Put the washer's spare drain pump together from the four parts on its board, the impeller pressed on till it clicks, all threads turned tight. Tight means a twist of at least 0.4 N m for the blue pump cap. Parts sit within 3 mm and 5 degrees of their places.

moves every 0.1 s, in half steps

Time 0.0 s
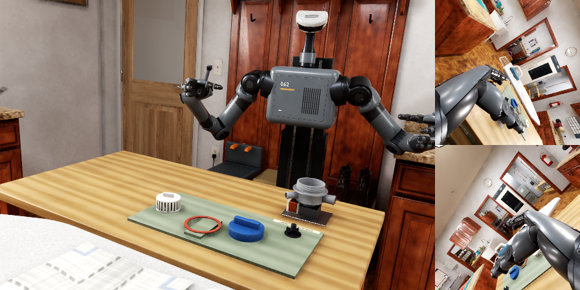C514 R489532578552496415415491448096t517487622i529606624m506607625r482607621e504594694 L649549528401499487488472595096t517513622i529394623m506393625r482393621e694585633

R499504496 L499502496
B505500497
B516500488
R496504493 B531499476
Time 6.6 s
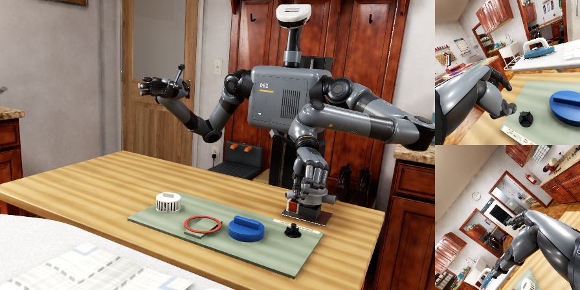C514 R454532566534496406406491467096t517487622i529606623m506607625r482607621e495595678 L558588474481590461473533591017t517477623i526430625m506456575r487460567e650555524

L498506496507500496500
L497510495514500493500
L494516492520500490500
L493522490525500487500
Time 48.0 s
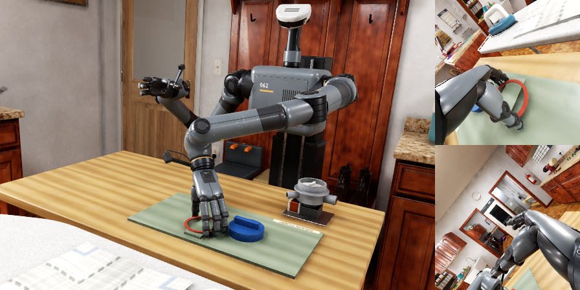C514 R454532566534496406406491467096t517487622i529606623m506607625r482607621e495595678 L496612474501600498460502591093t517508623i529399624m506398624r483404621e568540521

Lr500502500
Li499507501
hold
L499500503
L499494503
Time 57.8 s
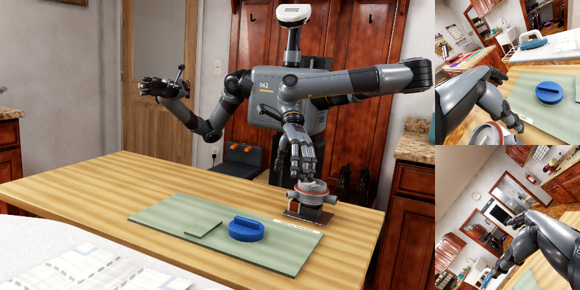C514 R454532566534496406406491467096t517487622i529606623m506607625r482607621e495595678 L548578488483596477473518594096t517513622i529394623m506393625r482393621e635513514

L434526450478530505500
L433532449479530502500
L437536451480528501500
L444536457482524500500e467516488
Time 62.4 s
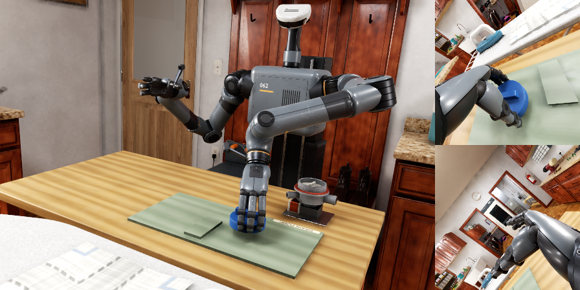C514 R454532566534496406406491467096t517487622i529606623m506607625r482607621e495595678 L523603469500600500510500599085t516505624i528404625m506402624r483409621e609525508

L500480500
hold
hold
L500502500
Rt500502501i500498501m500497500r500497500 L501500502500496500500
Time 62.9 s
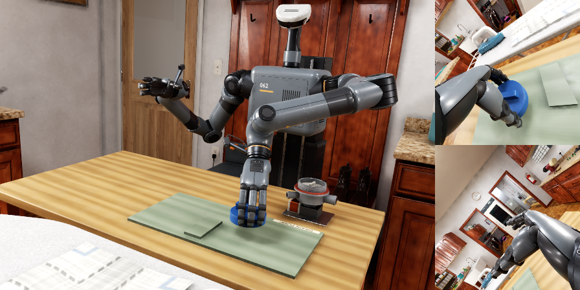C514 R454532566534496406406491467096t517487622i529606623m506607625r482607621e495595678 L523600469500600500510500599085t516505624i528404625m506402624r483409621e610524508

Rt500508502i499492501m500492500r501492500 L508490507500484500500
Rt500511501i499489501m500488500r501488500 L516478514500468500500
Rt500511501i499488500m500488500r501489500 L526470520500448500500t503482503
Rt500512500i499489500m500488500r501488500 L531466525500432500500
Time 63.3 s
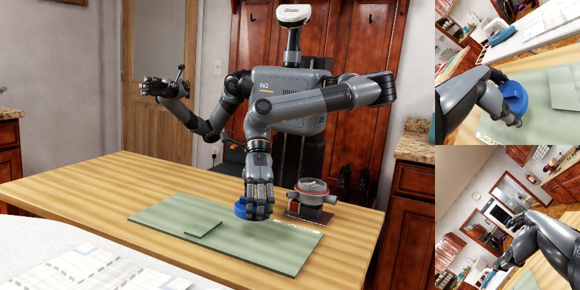C514 R454532566534496406406491467079t517499624i528594625m506595625r483595621e495595678 L527596471499600500486500599085t516505624i528404625m506402624r483409621e608522508

Rt500511500i499488500m500488500r501488500 L532468527502424499500
Rt500511500i499488500m500488500r501488500 L529470526501420497500
Rt500511500i499488500m500488500r501488500 L530474523501418497500
Rt500510500i500495500m500495500r500495500 L528480524502416499500t500482502e464490505
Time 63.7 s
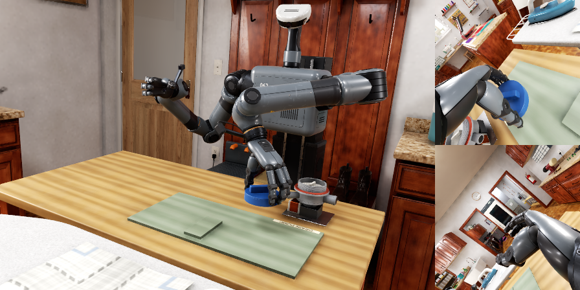C514 R454532566534496406406491467050t517512624i526578625m506580625r485579621e495595678 L533589477500600500433500574086t518505624i528404625m506402624r483409621e602521508

Rt500502500i500496500m500495500r500496500 L528484524502416499500e462472508
R502504499t500502500 L526484520502418499500e463458512
R514510488505498504500i500497500m500499500 L525484519502418499500e471460513
R530518476509494509500t500510498i500494499m500497499 L523486519502416499500e477466512
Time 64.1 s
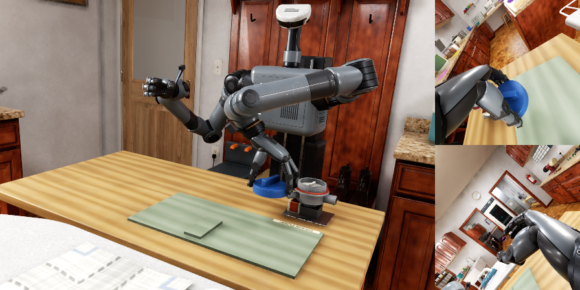C514 R455533565534497406406490466042t517517624i526574625m506575625r485576621e495595678 L539585482500600500402500521085t517505624i528404625m506402624r483409621e595515510

R550526461513490512500t500501500i500499500m500499500 L525490519502416499500e485470510
R564534449517486516500t500499500i500502500 L524490517500418500500e496476506
R570540444520482517500m500501500 L524492517500418500500e509488500
R573542440520482517500t500499500m500501500 L523494518502416499500e524502494
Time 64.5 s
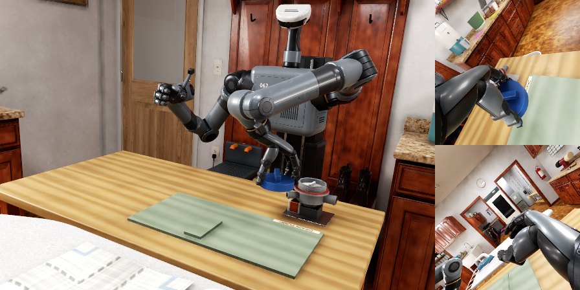C514 R468540555543512411412485455039t517519623i526574625m506574624r485576621e490593676 L544583486500600499408500460085t517505624i528404625m506402624r483409621e594511511

R575542439520480517500 L522494516503416501500e538506492
R576542441520478517500 L523496515503416501500
R576544441519478515500 L523498515503416501500
R574544442516476514500 L522498516501418502500
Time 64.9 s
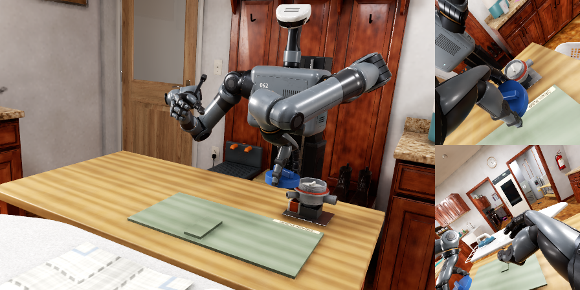C514 R485550542554530421422483440040t517518623i526575625m506575624r485576621e481591668 L549581489500600500449500414085t517505624i528404625m506402624r483409621e605512510

R574546442515474512500 L522498516500416500500
R574548442517474511500e469494430 L522498516503416501500
R574548442514474511500e478496426 L522500516503416501500
R576548441513472509500e481494424 L521500514501416502500
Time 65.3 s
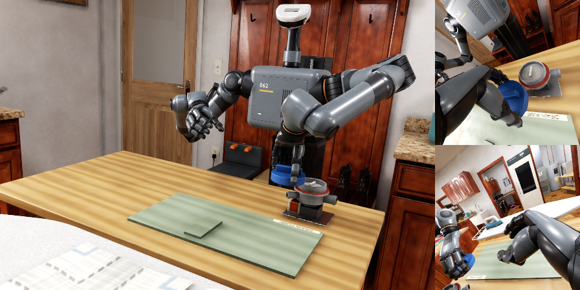C514 R501560530565543437437484424040t517518623i526575625m506575624r485576621e475590655 L553581493501600500510500400085t517505624i528404625m506402624r483409621e622512511

R575548444513472507500e486494424 L521500514501418502500
R576550446512470505500e492494423 L520500517501418502500
R574554447513470503500e499496424 L519500515501416502500
R573556449512470501500e509496426 L519502515501416502500
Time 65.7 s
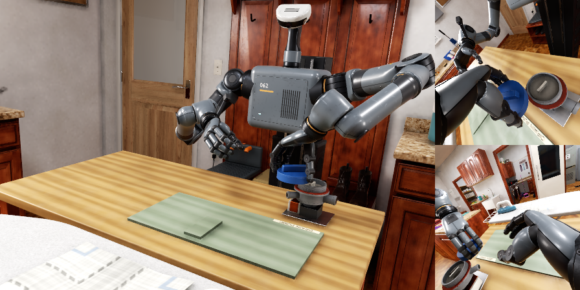C514 R518571518574551457456490411040t517518623i526575625m506575624r485576621e473589639 L557580496501600500566499425085t517505624i528404625m506402624r483409621e641510518

R574558451509468500500e517500428 L519502515501418502500
R574560456508468498500 L518502513501420502500
R569562460509472495500 L515502512501432502500
R561558466506474495500 L512502510499446503500
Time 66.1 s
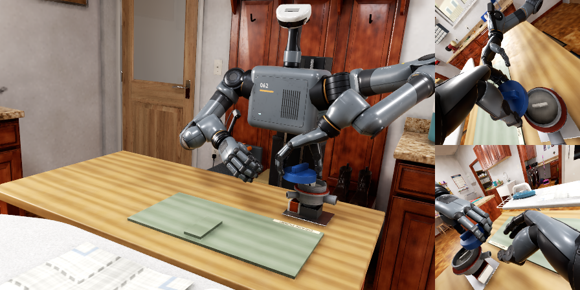C514 R534584509583552479477497403040t517518623i526575625m506575624r485576621e478589624 L561581499501600500596499473085t517505624i528404625m506402624r483409621e657509529

R548548475504480495500 L506502508499462503500
R535534485504486495500 L503502505501478502500
R516518492
L500502500500498500500
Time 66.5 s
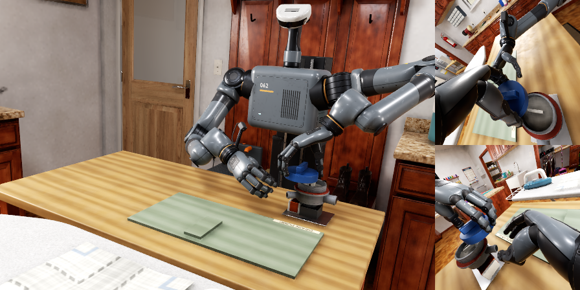C514 R542591505586550491489500401040t517518623i526575625m506575624r485576621e483590618 L562581500499600500600501493085t517505624i528404625m506402624r483409621e661510533

R498502501
hold
hold
Lt501484503i499513501m500508501
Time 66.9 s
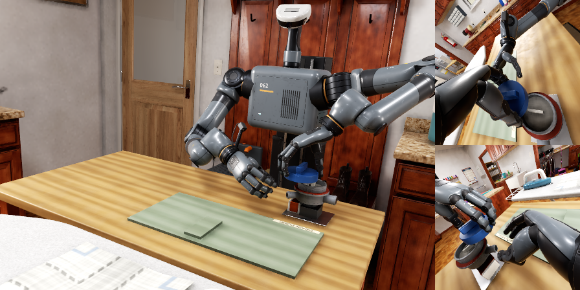C514 R542591506586550490489500401040t517518623i526575625m506575624r485576621e483590618 L562581500499600500600501493085t517505624i528404625m506402624r483409621e661510534

R499504498
hold
hold
hold
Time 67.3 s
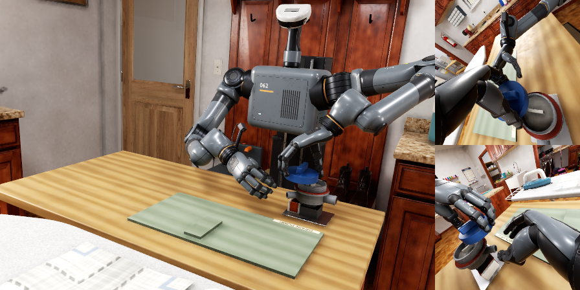C514 R542592505586550490488500401040t517518623i526575625m506575624r485576621e483590618 L562581500500600500600500493086t517506624i528405625m506403625r483409621e661510534

R519508502 L511502508
R537516501 L522504516
R547520500500498500500 L529504521
R549522500e523510493 L530504523
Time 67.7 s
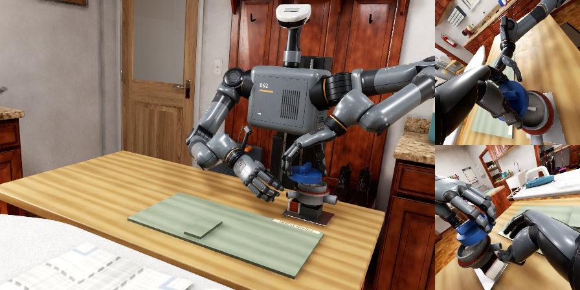C514 R548594505586550491489500401040t517518623i526575625m506575624r485576621e486591617 L566581503499600500600501493086t517506624i528405625m506403625r483409621e664510537

R538520499 L529506521
R526516498 L528510519
R517514498 L522514516
R513512500 L515516512
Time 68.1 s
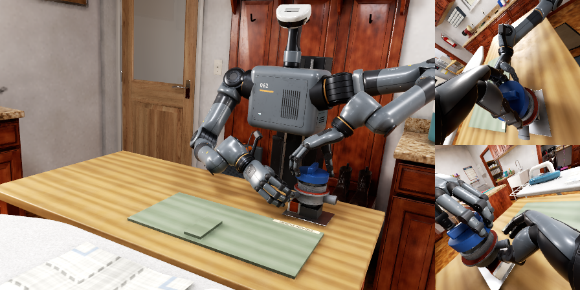C514 R555597505586550491489500401040t517518623i526575625m506575624r485576621e489593616 L572583507499600500600501493086t517506624i528405625m506403625r483409621e669511543

R509508500 L508512507502500499500
L504506503
hold
hold
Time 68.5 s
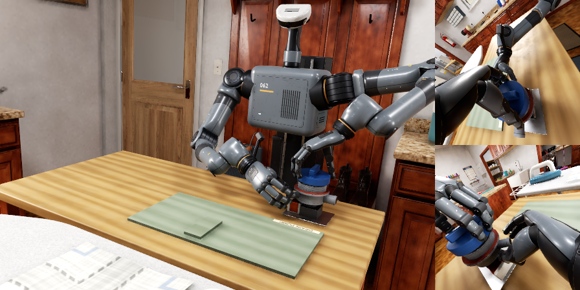C514 R556598505586550491489500401040t517518623i526575625m506575624r485576621e490593616 L573584508500600500600500493086t517506624i528405625m506403625r483409621e669511544

Rt500503500i500497500m500497500r500497500 L497508499t501478503i499514501m499508500
Rt500505500i500495500m500495500r500495500 L499514498t502468503i499519501m499511500
Rm500495500r500495500 L499516498t502467502i499520501m499512500
Rt500504500i500495500m500495500r500495500 L500512500t502467502i499521501
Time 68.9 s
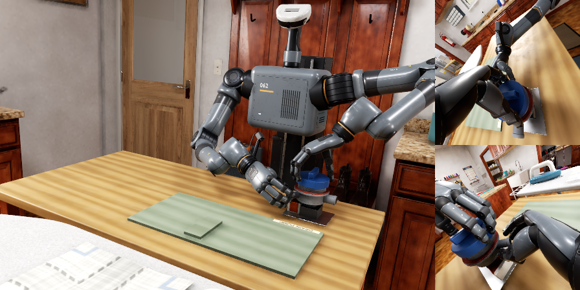C514 R556598505586550491489500401031t517523623i526570625m506570624r485570621e490593616 L573587507500600500600500493085t517504624i528405625m506402625r483409621e669511543

Rt500504500i500495500m500495500r500495500 L500510500
Rt500504500i500495500m500495500r500494500 L498510501
Rt500504500i500495500m500495500r500494500
Rt500504500i500495500m500498500r501494500
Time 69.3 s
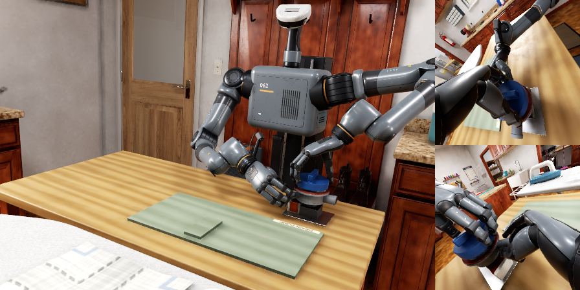C514 R556598505586550491489500401020t517527624i525564625m506565625r486563621e490593616 L573588507500600501600500493085t517504624i528405625m506402625r483409621e668511543

Rt500504500i500495500m500501500r501494500
Rt500504500i500499500m500501500r501494500
Rt499500500i500499500m500499500r500497500
Rt501512496i499492497m500495498
Rt503523491i499485494m500491497 L500502500
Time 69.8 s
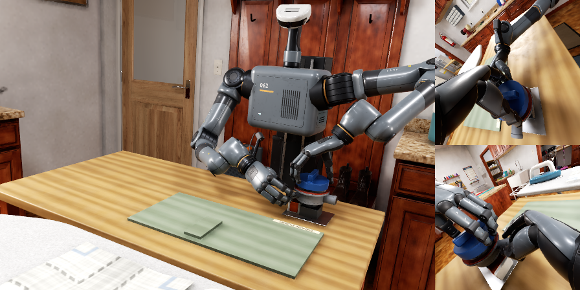C514 R556598505586550491489500401016t517531623i525562625m506565625r487557621e490593616 L573588507500600500600500493084t517504624i528405625m506402625r483409621e668511543

Rt503524491i499484494 L500504500
Rt503521492i499486495r500499500 L500508500
Rt503520493 L500510500
L499510498
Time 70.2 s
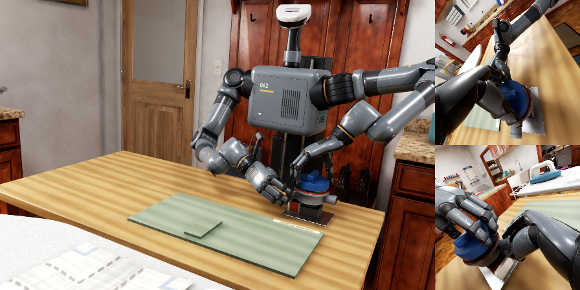C514 R556598505586550491489500401014t517532623i525561625m506564625r487557621e490593616 L573589508500600500600500493085t517505624i528405625m506402625r483409621e668511542

hold
Rt503523491i499484494m500491496 L499508498500500500500
Rt504526489i499482493m500490496
Rt504529487i498480492m500489495
Rt504525490i499482493m500490496 L500508500500502500500t502471502m499512500
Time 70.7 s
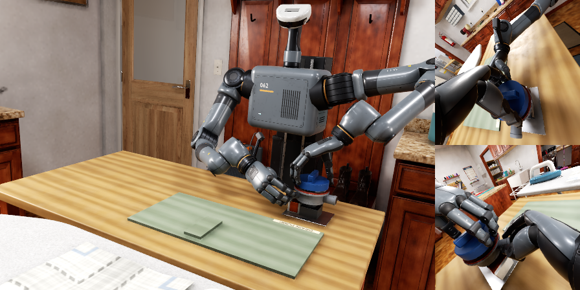C514 R556598505586550491489500401013t516533622i525561624m506564625r487556621e490593616 L573589508500600500600500493085t517505624i528405625m506402625r483409621e668511542

Rt503519493i499486495m500492497 L500508500500522500500t501475503i499518501m499511500
L502510499500548500500t501478503i499517501m499510500
Rt504521493i499485495m500491497 L502510499500576500500t501479503i499515501m499509500
Rt503519493m500492497 L502510499499594498500t501480503i499514501m499508500
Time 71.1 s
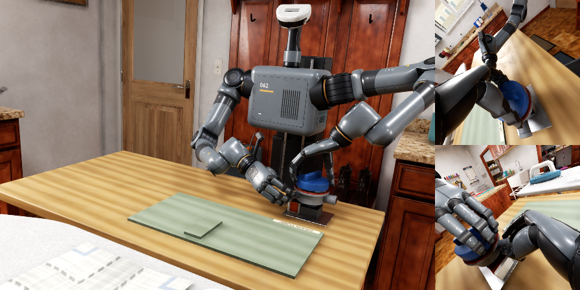C514 R556598505586550491489500401014t517533623i525561625m506565625r487556621e490593616 L573589508500600499588500452086t517506624i528405625m506403625r483409621e664511536

Rt504521492 L502510499501604497500t501481503m499508500e433494431
Rt503520493 L502510499502606499500t501482503i499513501m499507500e425492433
L501510497500606500500i499512501m499507500
L499510498499604498500m499506500
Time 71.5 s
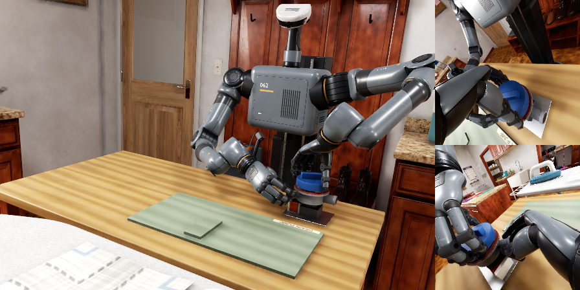C514 R556598505586550491489500401014t517532623i525561625m506565625r487556621e490593616 L574589507499600500528500404086t518507624i528405625m506403625r483409621e649510523

L499510498499606498500
L499510498499606498500t499482503m499506500e425494464
L499510498499606498500i500512501m499506501e430488473
L497510499498606496500i500512501m499506501
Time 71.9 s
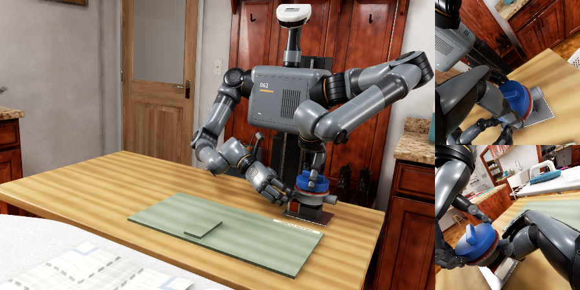C514 R556598505586550491489500401014t517532623i525561625m506564625r487556621e490593616 L574589507499600500452500412086t518507624i528405625m506403625r483409621e634509515

L496510497498606496500i500512501
L496510497499606498500
L497510499499606498500e468480498
L496510500497604499500e479476504
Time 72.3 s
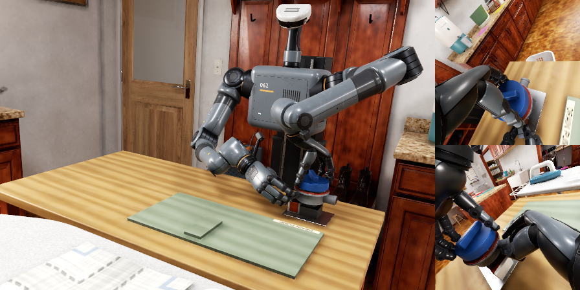C514 R556598505586550491489500401014t517532623i525561625m506564625r487556621e490593616 L573589506500600500404500473086t518506624i528405625m506403625r483409621e625506513

L496510500498604501500e495478507
Rt504521492i499485494m500491496 L496510500500606500500e507478510
Rt504520493m500492497 L496510500499606498500e520482512
L496510502499606498500e536484518
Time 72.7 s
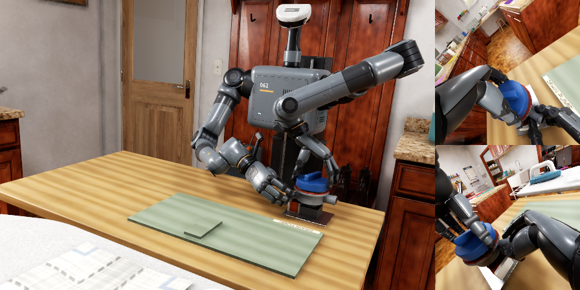C514 R556598505586550491489500401014t517532623i525561625m506564625r487556621e490593616 L572589506500600500413500549086t516506624i528405625m506402625r483409621e626502515

Rt504523492i499484494m500491497 L498510501500606500500e556486525
Rt504526490i499482493m500490496 L498510501500602500500e570492532
Rt505529488i498480492m500489495 L498510501500584500500e570500532
L498510501500562500500
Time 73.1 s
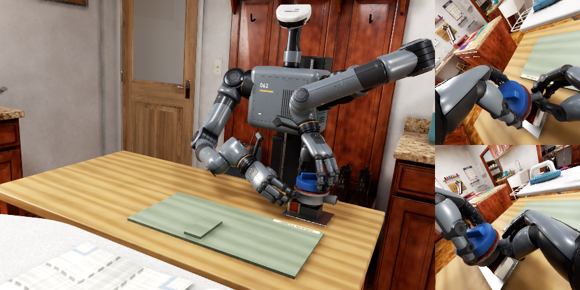C514 R556598505586550491489500401013t517533623i525561625m506564625r487556621e490593616 L572589506500600500463500593086t516506624i528405625m506402625r483409621e639500521

Rt505528488 L500510500500534500500
Rt505525490i498482493 L500510500500512500500
Rt504520492i499484494m500491496
hold
Rt504519493i499485494 Lt501488502i500509501m499506500
Rt504522491i499484493 Lt500496501i500503500m500502500
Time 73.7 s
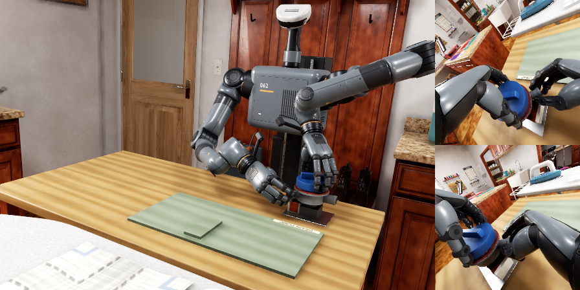C514 R556598505586550491489500401014t517532623i525561625m506564625r487556621e490593616 L572589506500600500472500596086t515507624i528405625m506403625r483409621e643501523

Rt505526490i499482493m500490496 Lt500501500i500499500m500499500r500499500
Rt504519493i499486495m500492497 Li500498500m500498500r500498500
Lt501500500i500498500m500498500r500497500
Lt500501500i500498500m500498500r500497500
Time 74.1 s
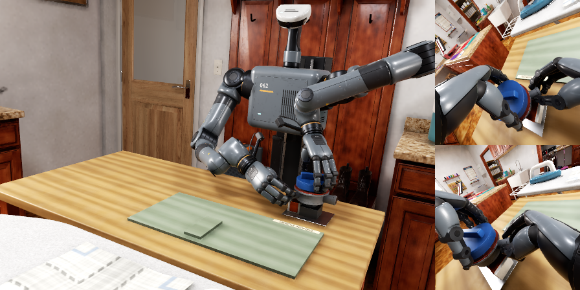C514 R556598505586550491489500401014t517532623i525561625m506564625r487556621e490593616 L572590506500600500472500596091t516509623i528403625m506400625r483406621e643501523

Rt504521492i499485494 Lt501503499i500497500m500494500r499493500
Rt504524491i499483493m500490496 Lt501504499i500495500m500494500r499488500
Rt505527489i498481493m500489496 Li501495499
Rt504521493i499485495m500491497 Li500495499m500498500r499494500
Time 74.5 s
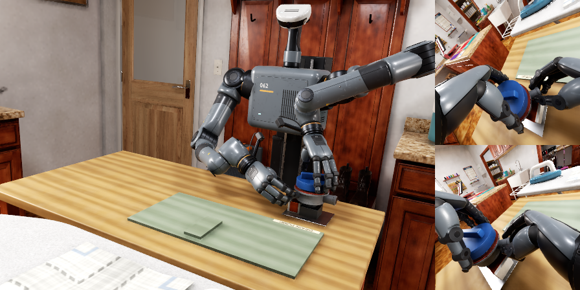C514 R556598505586550491489500401014t517532623i525561625m506564625r487556621e490593616 L572590506500600500472500596096t516513622i529397625m506394625r482395621e643501523

Rt504519494i499486495m500492497 L500502500500496500500
Rt504519493 L501502502500476500500
Rt504520493 L501502502500452500500
L500502500500426500500
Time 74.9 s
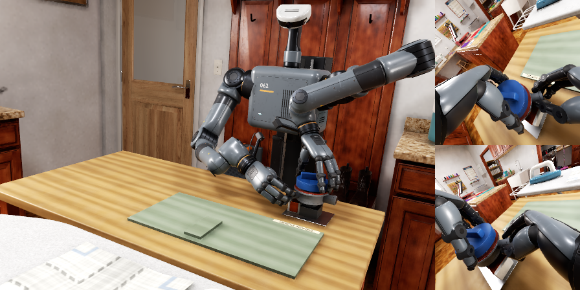C514 R556598505586550491489500401014t517532623i525561625m506564625r487556621e490593616 L572590506500600500448500586096t516513622i529395624m506394625r482393621e638501520

L502502499500408500500e434498473
L500502500500400500500
L501502502502396499500
L503502501502396499500
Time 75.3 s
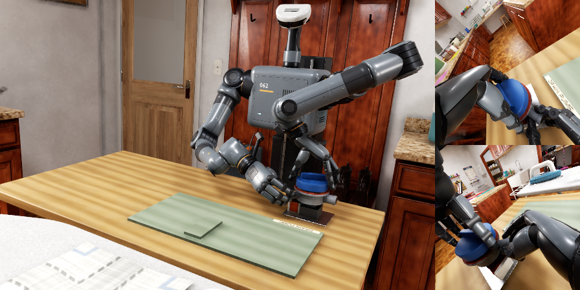C514 R556598505586550491489500401014t517532623i525561625m506564625r487556621e490593616 L573590506500600500403500526096t516513622i529395624m506394625r482393621e625503515

L502502499500396500500e487514491
L503502501501396502500
Rt504523492i499484494m500491496 L503502501501398502500
Rt504526490i499482493m500490496 L503502501501398502500
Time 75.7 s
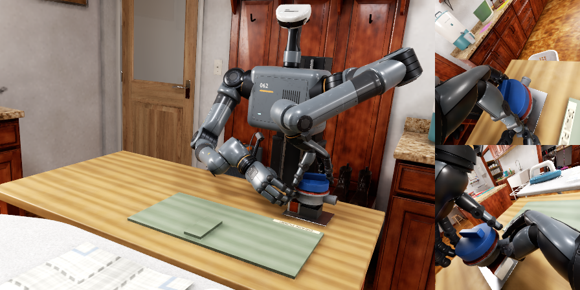C514 R556598505586550491489500401014t517532623i525561625m506564625r487556621e490593616 L573590506500600500414500449096t516513622i529395624m506394625r482393621e625507513

Rt505529488i498480492m500489495 L501502502501398502500e532508506
Rt504522492i499484494m500491496 L503502501501398502500
Rt504519493i499486494m500492496 L503500501500396500500
L503502501501396502500
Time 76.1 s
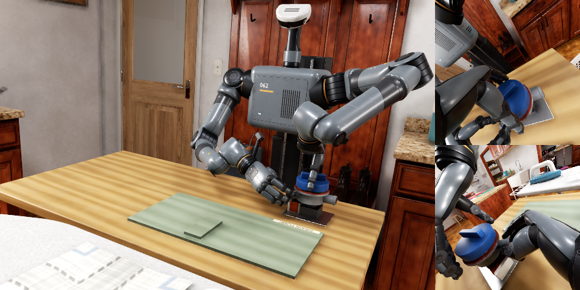C514 R556598505586550491489500401014t517532623i525561624m506564625r487556621e490593616 L573589507501600500475500403096t516513622i529395624m506394625r482393621e633510515

Ri499486495 L501502502501396502500
Rt504521492i499485494 L502502504501398502500
Rt504525490i499483493m500491496 L502500504499398503500
Rt505527489i498481493m500490496 L501500502499396503500
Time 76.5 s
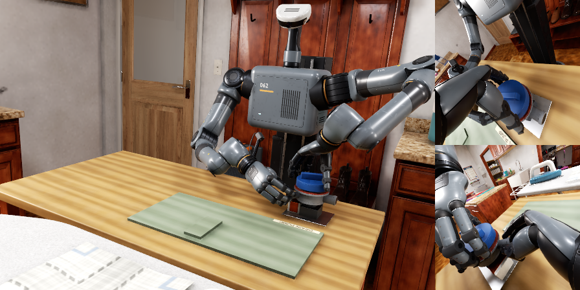C514 R556598505586550491490500401014t517532623i525561624m506564624r487556621e490593616 L573589507501600500551500414096t516513622i529395624m506394625r482393621e649511523

Rt505529488i498481492m500489495 L501502502499396503500
Rt504522492i499484494m500491496 L501502502499396503500
Rt504519494i499486495m500492497 L499502503499400503500
L499500503499418503500
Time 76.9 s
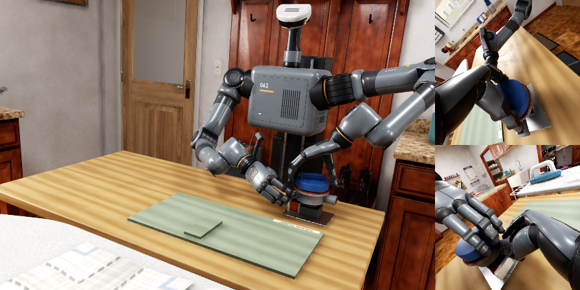C514 R556598505586550491490500401014t517532623i525561625m506564625r487556621e490593616 L573589507501600500596500473096t516513622i529395624m506394625r482393621e664511537

L498500501499440503500
L498502501499468503500
hold
L498502501500500500500
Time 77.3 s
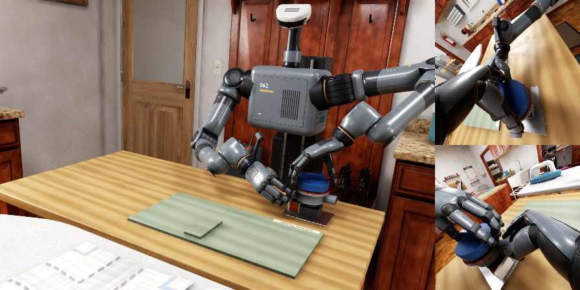C514 R556598505586550491490500401014t517532623i525561625m506564625r487556621e490593616 L573589507499600500600501494096t516513622i529395624m506394625r482393621e668511542

hold
hold
Lt500497501i500503501m500502499r500503500
Lt500495502i499505501m500504500r500505500
Lm500504500
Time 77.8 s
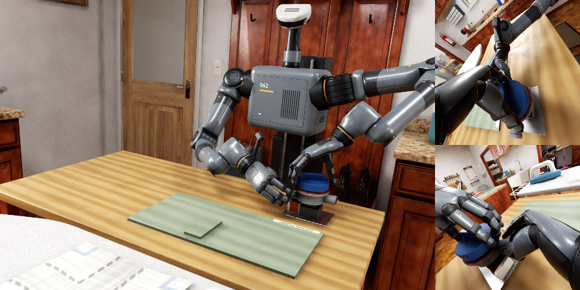C514 R556598505586550491490500401014t517532623i525561625m506564625r487556621e490593616 L573589507500600500600500493096t517511622i529399625m506396625r482396621e668511542

Lt500495501m500505500r500504500
Rt504523491i499484493m500491496 Lt500499500i500497499r500504500
Rt504526490i499482493m500490496 Lm500505500r500504500
Rt505529488i498480492m500489495 Lm500505500r500504500
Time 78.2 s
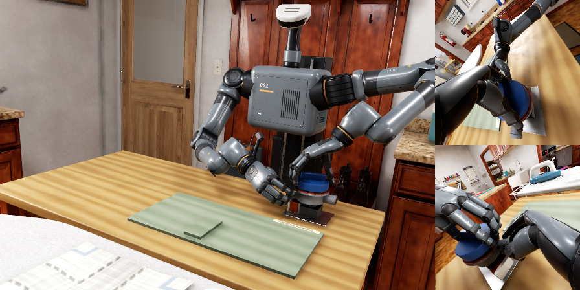C514 R556598505586550491490500401014t517532623i525561624m506564625r487556621e490593616 L573589507500600500600500493093t516510622i528399625m506401625r483401621e668511542

Rt504522492i499484494m500491496 Lm500505500r500504500
Rt504519493i499486494 Lt500493502i500502500m500501500
Lt500485504i500506502m500503501
L503502501500504500500t500479504i499510502m500505500
Rt504521492i499485494 L501502502499522498500m500507500
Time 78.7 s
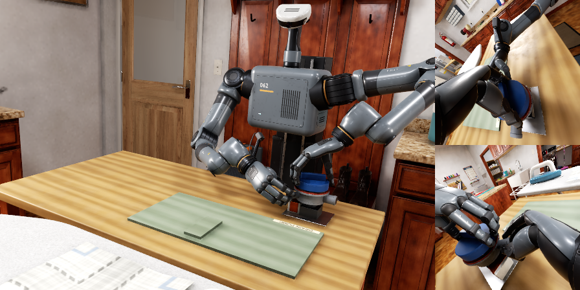C514 R556598505586550491490500401014t517532623i525561624m506564625r487556621e490593616 L573589507500600500600500492088t516505624i528401626m506401625r483405621e668511542

Rt504524491i499483494m500490496 L499504503499548498500i499510502m500508500
Rt505527489i498481493m500489496 L498504501500574500500m500509500
Rt505525490i499482493 L500504500500594500500t502483503e447494440
Rt504519493i499486494m500491496 L500504500500604500500
